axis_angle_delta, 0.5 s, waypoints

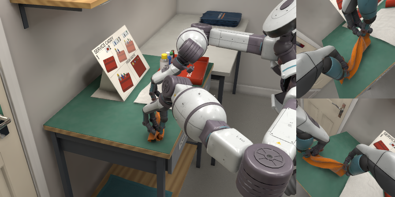R 642 137 91, 0 0 -100, 98 20 0, 0, tips 27 67 148, 29 85 153, 7 49 148. L 618 296 40, -10 4 -99, -96 26 11, 0, tips 22 -49 154, 30 -67 156, 6 -67 154. Base. Camera 329 1274 799, 27 -81 -51, -95 -30 -3

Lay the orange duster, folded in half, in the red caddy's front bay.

right position: 0.0 0.0 0.0; rotation: 0.64 -0.27 -0.72 0.2; thumb: 0.0 2.2 -1.3; index: 0.0 -1.8 -0.5; middle: 0.0 0.0 -0.1
left position: 0.6 0.1 2.5; rotation: -0.29 -0.96 0.00 5.8; gripper: 2.3; thumb: -0.1 1.4 -0.1; index: 0.0 -1.6 0.0; middle: -0.1 -1.5 0.1
base: 0.0 0.0 0.0
